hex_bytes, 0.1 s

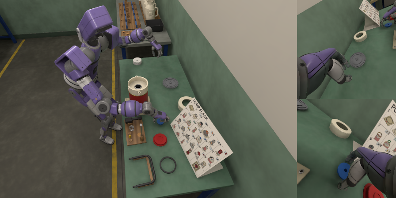R 93 1097 752, 0 100 0, 99 0 14, 74, tips 15 2 124, 24 91 125, 6 91 125, -10 41 66. L 72 891 1326, 0 100 0, -85 1 52, 25, tips 15 -27 124, 24 -67 126, 6 -66 125, -10 -40 66. Base. Camera 1122, 0 75 67, 100 0 0

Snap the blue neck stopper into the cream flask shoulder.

80080080080080080057980080D8008007ED8008007F0800800800800800800800800800800BE7800800800800800800800800800800800800800800800
